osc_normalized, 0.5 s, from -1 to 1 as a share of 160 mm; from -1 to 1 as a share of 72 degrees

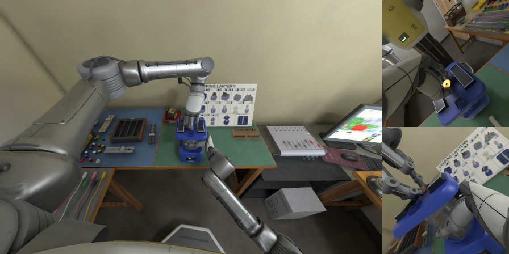R 564 71 164, 31 92 -23, 95 -32 0, 88, tips 10 -1 134, 25 103 136, 7 103 135, -11 104 131. L 565 70 257, -1 -2 -100, 100 -6 0, 18, tips 16 -34 134, 26 -69 135, 7 -68 135, -11 -47 60. Base. Head 8 46. Camera 136 11 684, 69 10 -72, 14 -99 0

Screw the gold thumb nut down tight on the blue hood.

[0.000, 0.000, 0.000, 0.000, 0.000, 0.000, -0.41, 0.000, -0.006, 0.006, 0.000, 0.000, 0.000, 0.000, 0.000, 0.000, 0.000, 0.000, 0.000, -0.006, 0.003, 0.010, 0.001, -0.004, -0.008, 0.56, -0.003, 0.072, 0.012, 0.007, -0.044, 0.007, 0.000, -0.042, 0.008, 0.000, 0.000, 0.000, 0.000, 0.000, 0.000, 0.000, 0.000]
